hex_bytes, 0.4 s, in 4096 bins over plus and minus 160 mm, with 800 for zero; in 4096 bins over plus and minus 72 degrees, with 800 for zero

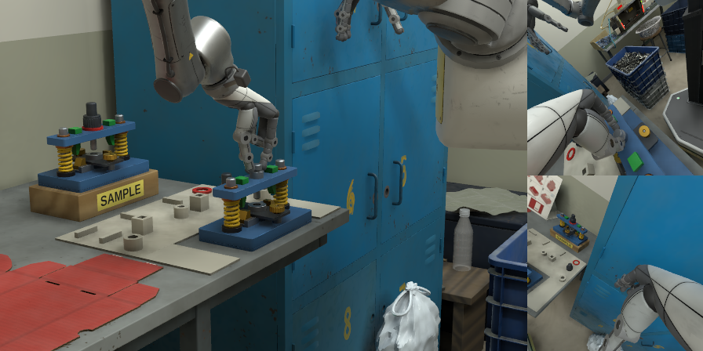R 209 154 1771, 7 99 -14, -84 14 52, 104, tips 9 -10 133, 25 112 135, 7 113 135, -11 113 131. L -15 349 1458, 0 100 -2, -68 -1 -73, 6, tips 16 -35 134, 17 -64 135, 7 -49 68, -11 -47 60. Camera 466, 0 25 97, 100 1 0

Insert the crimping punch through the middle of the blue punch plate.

800800800800800800000800800800800800800800800800800800800800800800800800800EB57FD84280E7FD7B5811800800800800800800
